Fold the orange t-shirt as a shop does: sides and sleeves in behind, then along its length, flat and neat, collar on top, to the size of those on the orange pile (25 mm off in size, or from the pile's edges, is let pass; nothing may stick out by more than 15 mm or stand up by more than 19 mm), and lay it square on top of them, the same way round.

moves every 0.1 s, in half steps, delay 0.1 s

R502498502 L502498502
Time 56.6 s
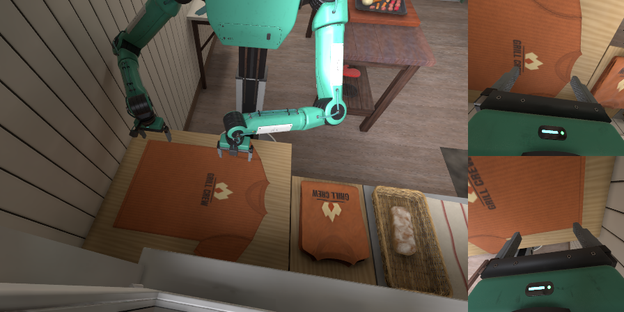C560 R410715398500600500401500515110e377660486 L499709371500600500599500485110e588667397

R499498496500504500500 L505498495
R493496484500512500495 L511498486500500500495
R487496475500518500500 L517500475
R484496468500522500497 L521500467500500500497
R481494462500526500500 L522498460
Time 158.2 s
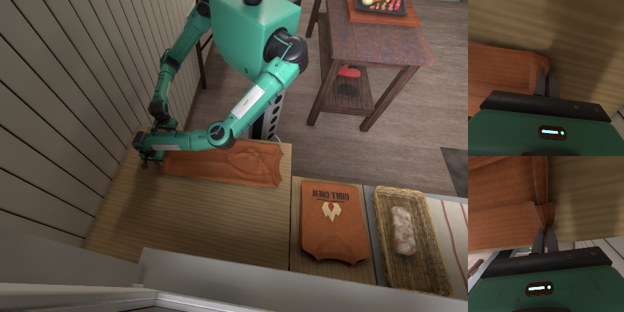C560 R410760437507600499402507516007e407714530 L402760391509600498402509516005e489683379

R519454498 L521454498
R523452496 L523450498
R525448497500500498500 L525448499500500498500
R527448497e475476483 L527448497e514476472
R529448496e456458483 L529448496
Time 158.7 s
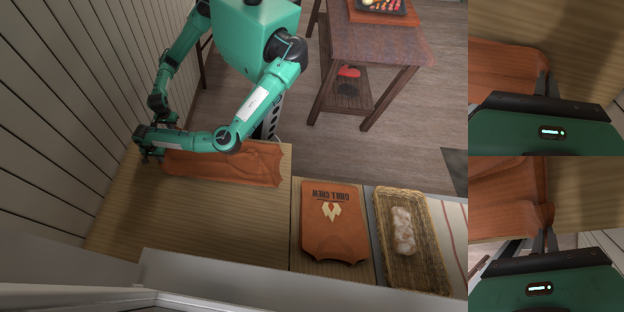C560 R415747436510600498402510516007e404711527 L408747390509600498402510516005e494678370

R529448496e455450481 L529448496
R533450496e458448477 L533450496
R535450497500500500500e458446473 L535450497502500500500
R538452495502500502500e461446470 L540452496502500502500
R540454496502500502500e472452466 L540452496
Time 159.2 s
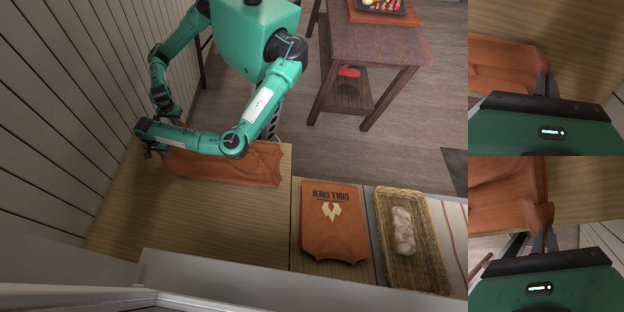C560 R423735435509600498402509516007e394700523 L415735388509600498402509516005e500674363

R540456494502500502500e478458465 L540454496502500502500
R540458496500500502500e481458464 L540458496502500502500
R540462496499500504500e483458464 L542464496501500504500
R540466496501500504500e485458460 L540466496501500504500
R540470496501498504500e488456459 L540470496501500504500
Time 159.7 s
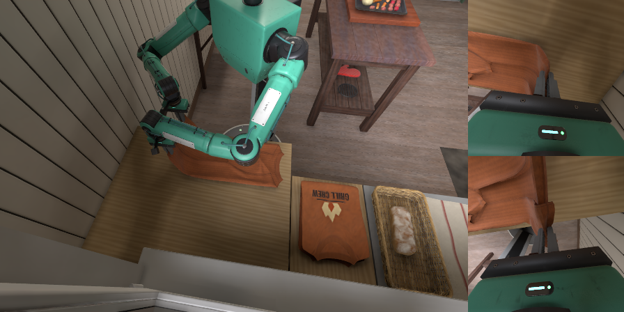C560 R434723433505600499402505517007e387686511 L427723387505600499401505516005e513669354

R538474495501498504500e489458461 L538474495501500504500
R535476497501500504500e497470463 L535476497501500504500
R531478496e499472465 L533478498501500504500
R529480498502500502500e496466467 L531480498
R527484497e500472471 L527484499500500502500
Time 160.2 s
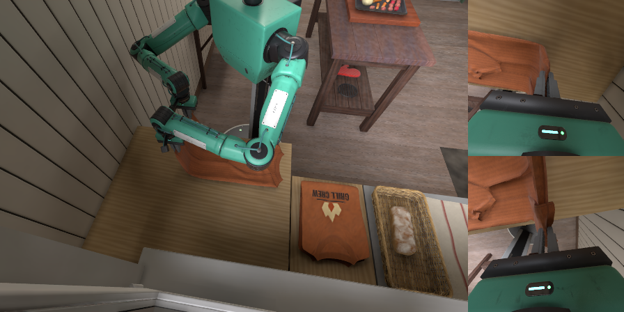C560 R443716431502600500401502516007e385676501 L436716385501600500401501516005e523668349

R523488498500500502500 L523488498499500504500
R514492501500500502500 L512492500
L506496501
hold
hold
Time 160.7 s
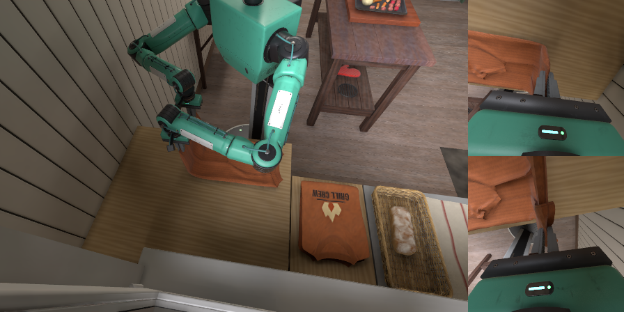C560 R447714430500600500401500516007e386674498 L440714384500600500401500516005e526667348

hold
hold
L499498504
R501498504
L499498504
hold
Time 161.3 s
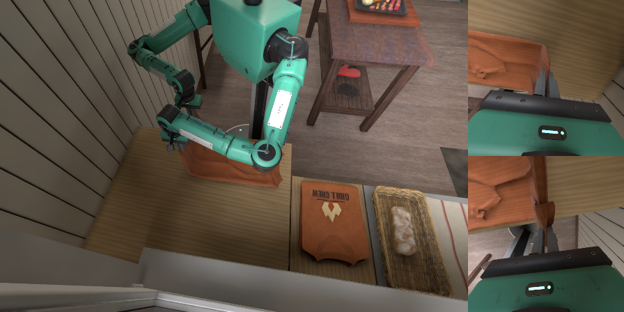C560 R447714431500600500401500516007e386674498 L440714385500600500401500516005e526667348

hold
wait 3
B499501500
B495507500
R502498502 B489514500
B487515500
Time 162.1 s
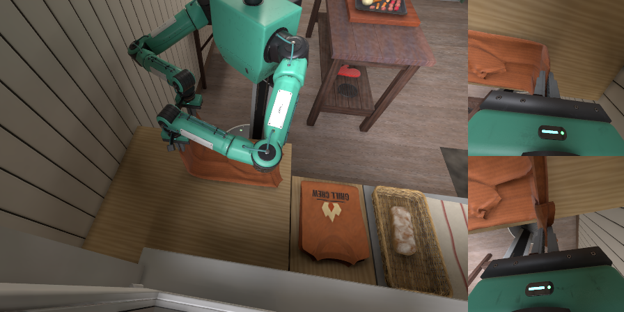C560 R450715430501600500401501516007e389674498 L442715384500600500401500516005e529667348

B492509500
hold
B499500500
B499501500
B498502500
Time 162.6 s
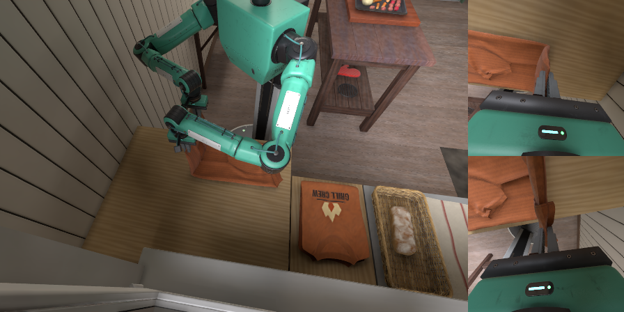C560 R453715430500600500401500516007e393674498 L446715384500600500401500516005e532667347

B498503500
B497504500
B496505500
B495505500
B495505500
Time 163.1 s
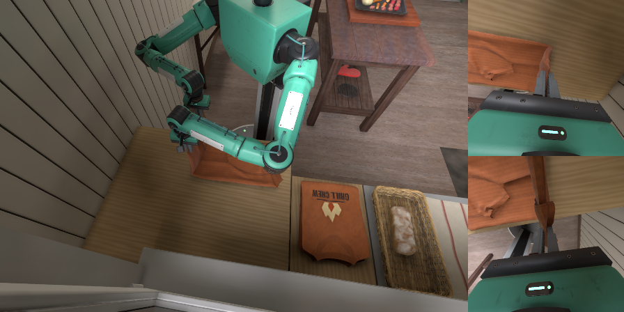C560 R457714429500600500401500516007e395674497 L449715383500600500401500516005e535667347

B495506500
B495507500
B494507500
B494507500
B494508500
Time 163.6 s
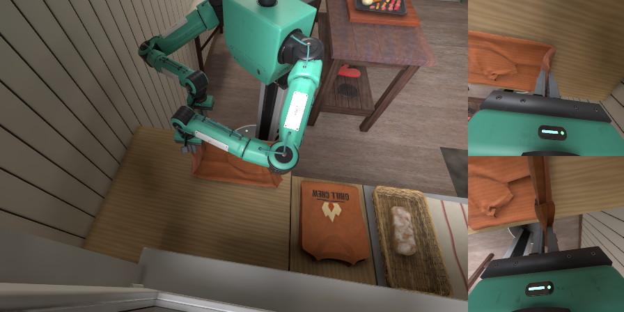C560 R462714429500600500401500516007e400674496 L454715382500600500401500516005e540667346

B494508500
B493508500
B493508500
B493508500
B493508501
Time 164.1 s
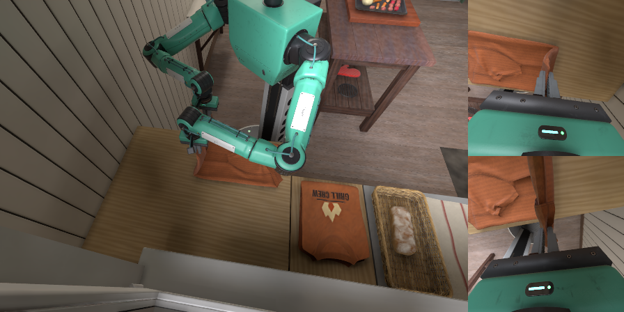C560 R467714428500600500401500516007e406674495 L460714382500600500401500516005e546667345

B493508501
B493509500
B493508500
B494508500
B494507500
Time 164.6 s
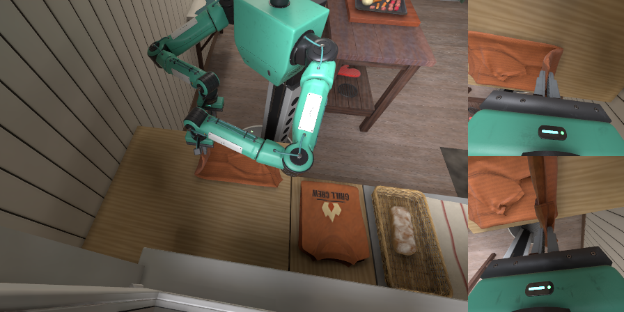C560 R473714427500600500401500516007e411674494 L465715381500600500401500516005e551667344

B494507500
B494506500
B495506500
B495506500
B496505500
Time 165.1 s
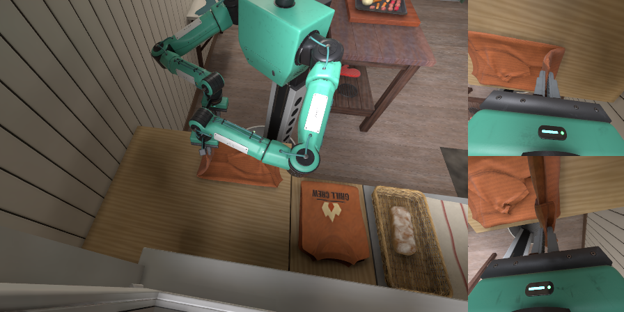C560 R477714426500600500401500516007e415674494 L470714380500600500401500516005e555667344

B497504500
B497504500
B497503500
B498502500
B499502500
